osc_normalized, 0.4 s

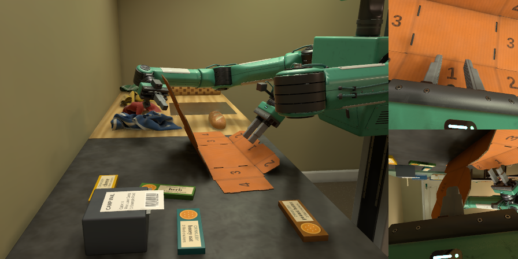R 695 -185 133, -29 87 -41, -91 -38 -16, 0. L 439 0 60, 64 0 -77, -1 -100 0, 40. Base. Camera 824 959 382, -20 -94 -28, -98 20 0

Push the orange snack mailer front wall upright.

[-0.194, -0.144, -0.042, -0.189, -0.277, 0.303, 0.64, -0.391, 0.097, -0.090, -0.001, 0.251, 0.010, 1.00, 0.000, 0.000, 0.000]
